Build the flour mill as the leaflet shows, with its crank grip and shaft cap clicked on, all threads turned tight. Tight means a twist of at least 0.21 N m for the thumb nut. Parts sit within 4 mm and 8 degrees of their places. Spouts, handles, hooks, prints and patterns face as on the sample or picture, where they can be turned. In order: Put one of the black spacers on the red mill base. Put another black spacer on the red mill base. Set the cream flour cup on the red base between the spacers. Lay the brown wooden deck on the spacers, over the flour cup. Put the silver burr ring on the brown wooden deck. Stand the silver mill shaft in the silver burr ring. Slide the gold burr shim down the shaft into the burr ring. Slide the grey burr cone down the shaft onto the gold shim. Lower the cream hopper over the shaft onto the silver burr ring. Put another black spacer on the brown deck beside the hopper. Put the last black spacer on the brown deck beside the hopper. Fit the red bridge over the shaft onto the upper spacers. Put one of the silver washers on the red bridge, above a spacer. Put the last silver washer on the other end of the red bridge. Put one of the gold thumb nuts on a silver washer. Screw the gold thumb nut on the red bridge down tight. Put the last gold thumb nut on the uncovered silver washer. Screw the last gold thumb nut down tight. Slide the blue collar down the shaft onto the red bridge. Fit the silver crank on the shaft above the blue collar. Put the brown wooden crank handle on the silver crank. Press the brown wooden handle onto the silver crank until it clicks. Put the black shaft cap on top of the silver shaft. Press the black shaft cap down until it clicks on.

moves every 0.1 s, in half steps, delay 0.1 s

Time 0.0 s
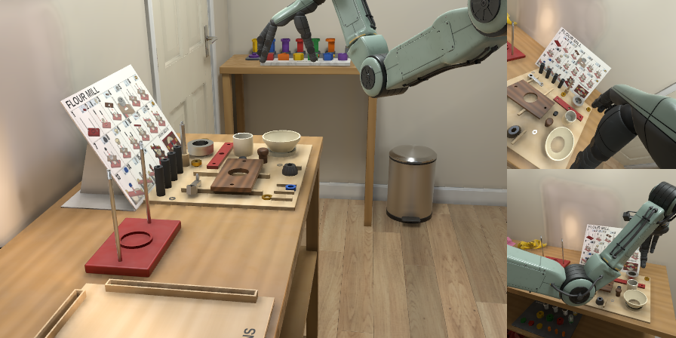C521 R521574651500600500401500514115t519487648i527625649m505626650r484626645e576577596

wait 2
Re502498498
R500502500e502496496
Re504494494
Re504492492
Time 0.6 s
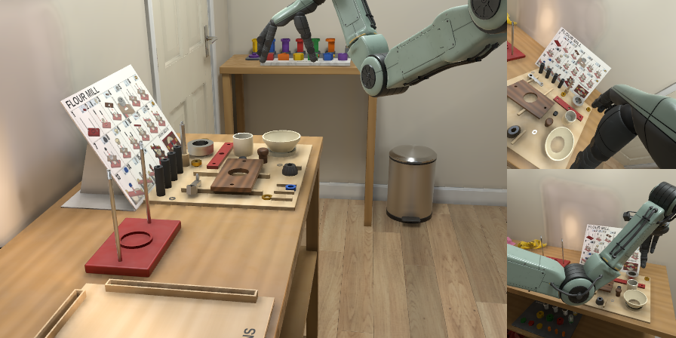C521 R521574652500600500401500514115t519487648i527625649m505626650r484626645e576576596

Re505490490
Re505488488
Re505486488
Re505486486
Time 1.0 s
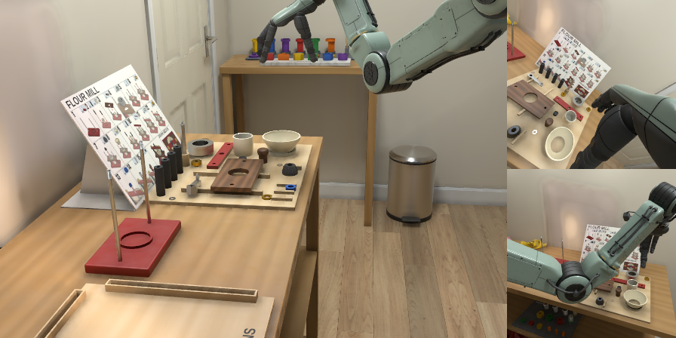C521 R521574651500600500401500514115t519487648i527625649m505626650r484626645e577574593

Re507484486
Re507482486
Re507482486
Re507482486
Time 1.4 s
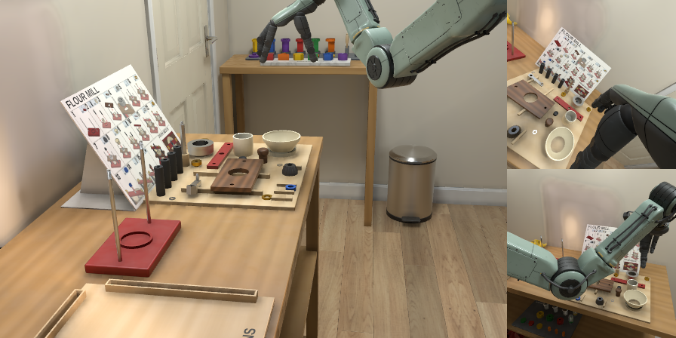C521 R521574651500600500401500514115t519487648i527625649m505626650r484626645e579570591

Re507480486
Re505480486
Re505482488
Re503486490
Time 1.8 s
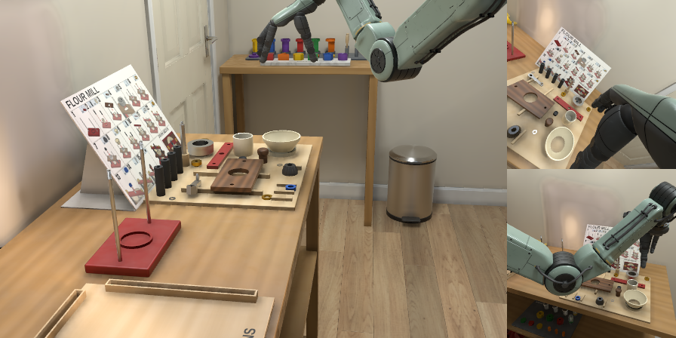C521 R521574651500600500401500514115t519487648i527625649m505626650r484626645e580566587

R500498500e504488492
Re502490494
R500498498
hold
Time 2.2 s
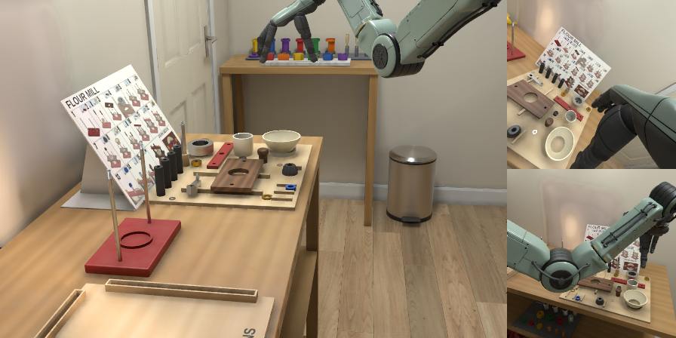C521 R521574651500600500401500514115t519487648i527625649m505626650r484626645e581563586

R500498500
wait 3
R498498498
B500500499
R498500498 B500500497
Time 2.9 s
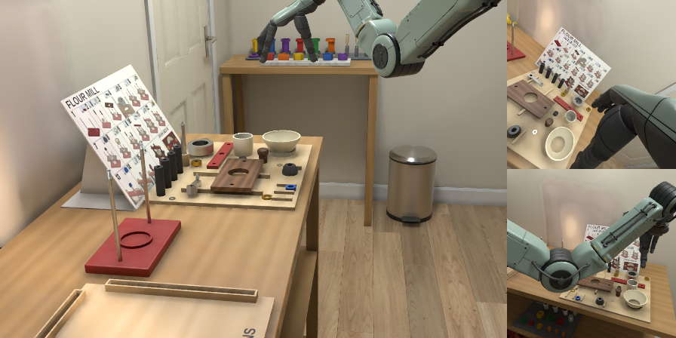C521 R521574651500600500401500514115t519487648i527625649m505626650r484626645e581563586

R498500496 B501500496
R498500494500498500500 B501500495
R494500494 B501500493
R492498493500498500500 B501500492
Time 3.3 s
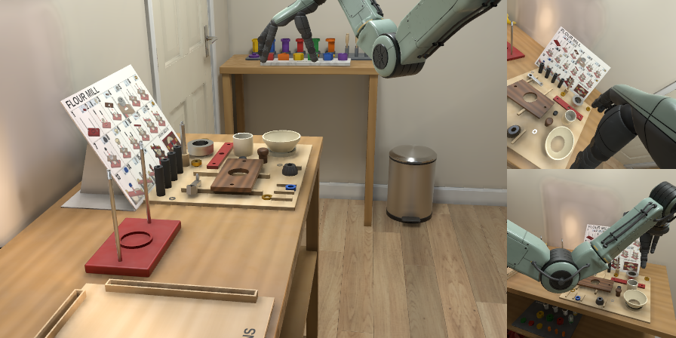C521 R522574652500600500401500515115t519487648i527625649m505626650r484626645e581563586

R491498491500498500500 B501500491
R487500487500496500500 B501500490
R485500485500496500500 B501500489
R483498483500496500500 B501500488
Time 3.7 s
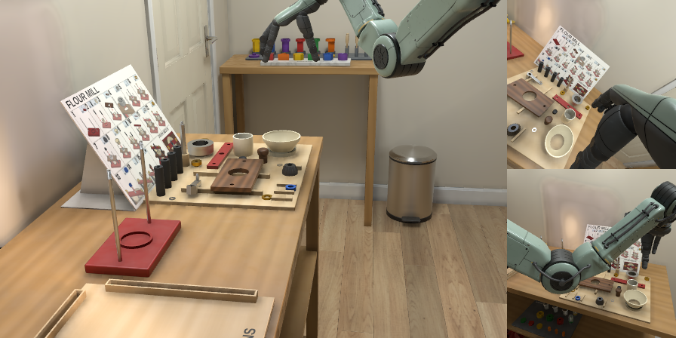C521 R523574653500600500401500515115t519487648i527625649m505626650r484626645e581563586

R481500483500496500500 B501500487
R481500481500496500500 B502500486
R479500479500494500500 B502500485
R477500477500494500500 B502500484
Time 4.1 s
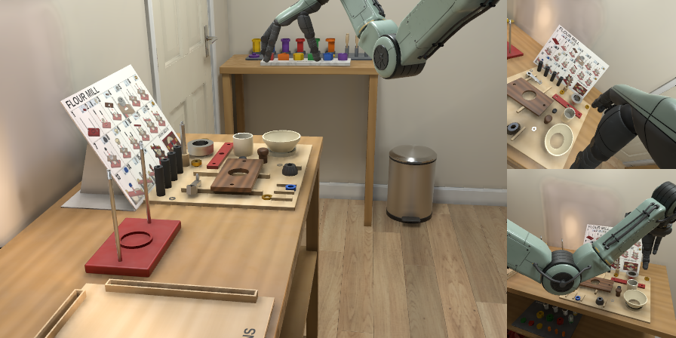C521 R524574653500600500401500516115t519487648i527625649m505626650r484626645e582564587

R474500476500494500500 B502500483
R472500474500494500500 B502500482
R470500474498494500500 B502500481
R470500472498492500500 B502500480
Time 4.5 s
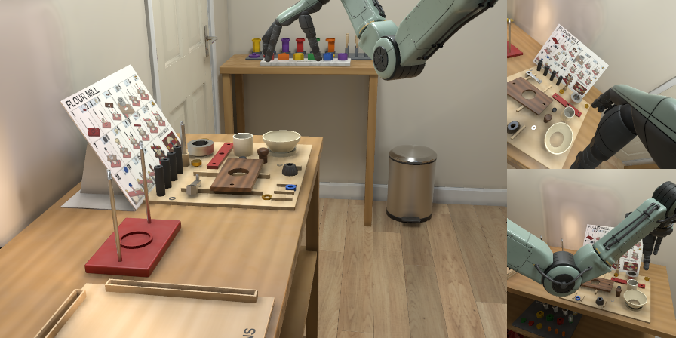C521 R525574654500600501401500517115t519487648i527625649m505626650r484626645e582565588

R468498470500492500500 B503500480
R466500468500492500500 B503500479
R464500466500492502500 B503500478
R464500468500492502500 B502500478
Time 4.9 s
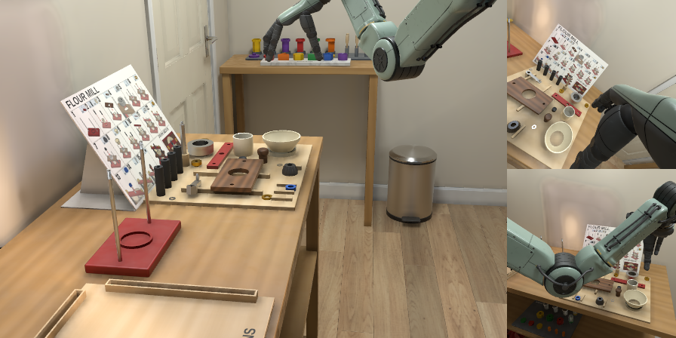C521 R525574654500600500401500517115t519487648i527625649m505626650r484626645e582566589

R464498466500492500500 B502500478
R462498464500492500500 B503500477
R460500464500490500500 B503500476
R460502464498490500500 B503500476
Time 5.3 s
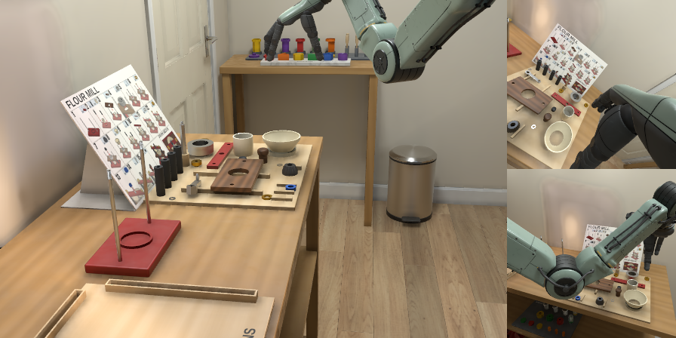C521 R526574655500600501402500518115t519487648i527625649m505626650r484626645e582567589

R460500462498490500500 B503500476
R460498462500490500500 B503500476
R458500463500490500500 B503500476
R458500463500490500500 B503500475
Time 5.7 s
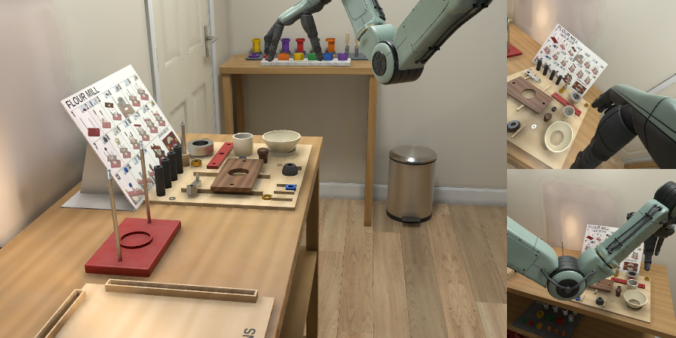C521 R526574655500600500402500518115t519487648i527625649m505626650r484626645e582568590

R458500463500490500500 B503500475
R458500463500490500500 B503500476
R457500461498490502500 B503500476
R457500461498490502500 B503500476
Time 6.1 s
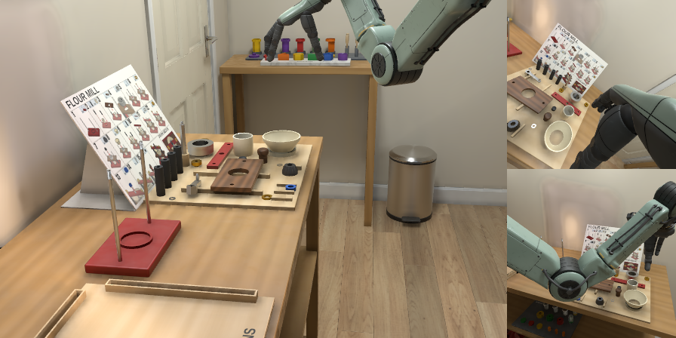C521 R526574655500600501402500517115t519487648i527625649m505626650r484626645e581569591

R458500463500492500500 B503500476
R458500463500492500500 B502500477
R458500463500490500500 B502500477
R460498462500490500500 B503500477
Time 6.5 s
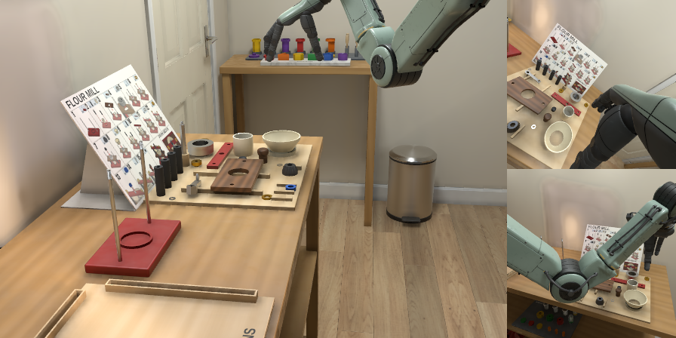C521 R526574655500600500402500518115t519487648i527625649m505626650r484626645e581570592

R460498464500490500500 B503500478
R460500466500490500500 B503500479
R460500464498492500500 B502500479
R462500466498492502500 B502500479
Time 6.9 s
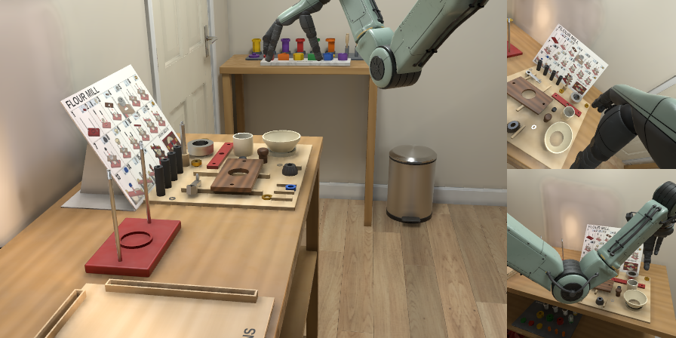C521 R525574654500600501401500517115t519487648i527625649m505626650r484626645e581571593

R464500466500492502500 B502500480
R466500468500492500500 B503500481
R466500468500492500500 B503500482
R464500470500492500500 B502500483
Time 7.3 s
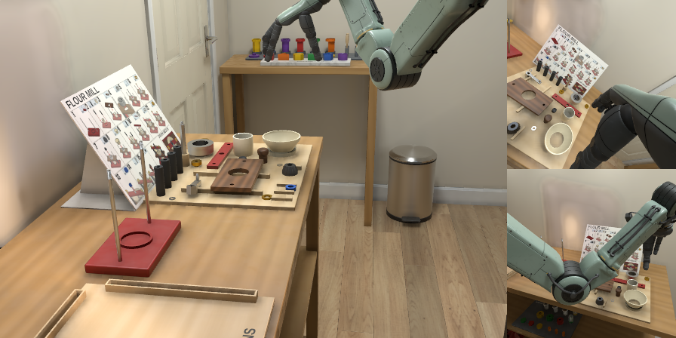C521 R525574654500600500401500517115t519487648i527625649m505626650r484626645e581572593

R468500472500492500500 B501500484
R470498472500492500500 B502500485
R472498474498494500500 B502500486
R473500478498494500500 B502500487
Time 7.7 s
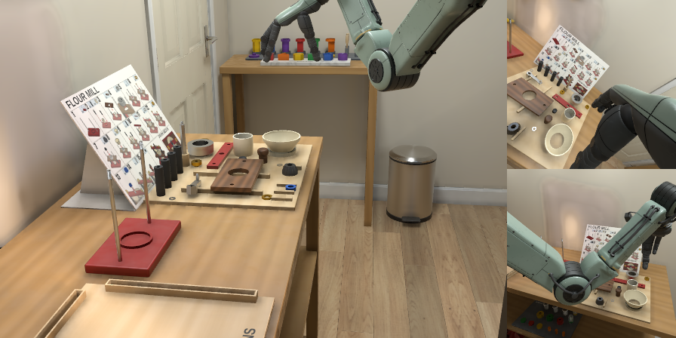C521 R524574653500600501401500516115t519487648i527625649m505626650r484626645e580573594

R475502480500494500500 B501500488
R477500479500494500500 B501500489
R479498481500496502500 B501500490
R481498483500496502500 B501500491
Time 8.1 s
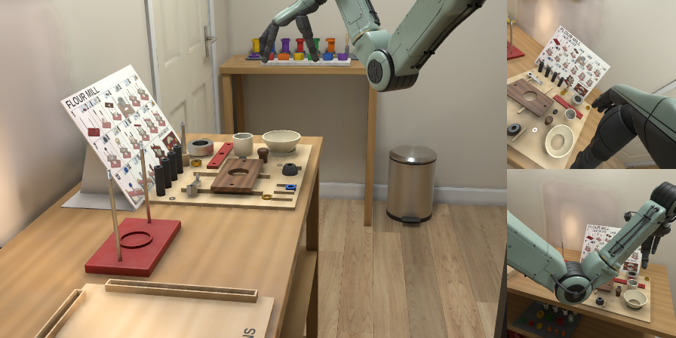C521 R522574652501600500401501515115t519487648i527625649m505626650r484626645e580573594

R483500485500496500500 B501500493
R485502487500496500500 B501500494
R485502487 B501500495
R489500489500498500500 B500500496
